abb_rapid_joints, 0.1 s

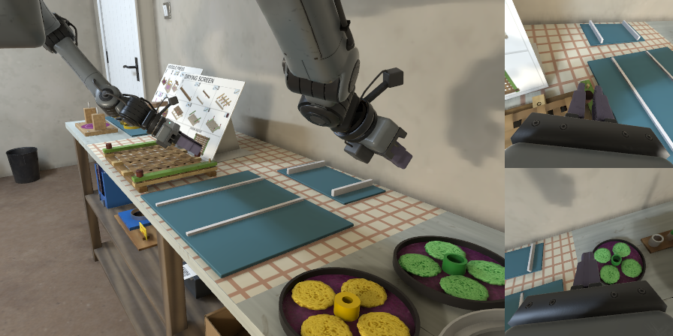R joints 89 69 -124 106 -3 -37 -74, 599 -395 210, 82 -7 -57, -8 -100 0, 0. L joints 40 65 -98 111 22 -25 -118, 464 235 89, 76 -34 -56, -41 -91 0, 17. Torso joints 513. Base. Camera 50 -813 418, 48 81 -33, 86 -50 0
T_ROB_R: MoveAbsJ [88.7,69.0,-123.5,106.3,-3.3,-37.4,-74.1], vmax, fine, tool0;
T_ROB_R: g_MoveTo 0.0;
T_ROB_L: MoveAbsJ [40.1,65.1,-97.8,111.4,22.5,-24.5,-117.6], vmax, fine, tool0;
T_ROB_L: g_MoveTo 17.5;
Set_torso [513.2];
Set_base [0.0,0.0,0.0];

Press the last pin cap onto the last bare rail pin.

T_ROB_L: MoveAbsJ [43.0,62.6,-99.0,108.9,20.7,-25.1,-115.4], vmax, fine, tool0;
T_ROB_L: g_MoveTo 0.0;
Set_base [0.0,-0.1,0.0];
